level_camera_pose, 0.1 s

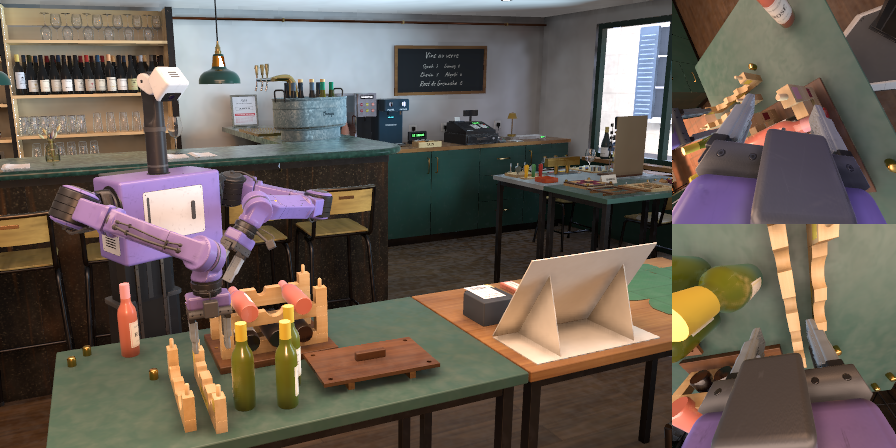R -295 573 1314, 1 100 -2, -94 1 -35, 61. L -325 502 1629, -47 81 -36, 27 52 81, 80. Base. Camera 1507, 0 22 98, 100 2 0
R426643579501600498406501465061 L419626657453581464527552581080 B500500500

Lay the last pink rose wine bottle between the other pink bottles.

R424647575500600499406500465061 L400631655444571457485542590080
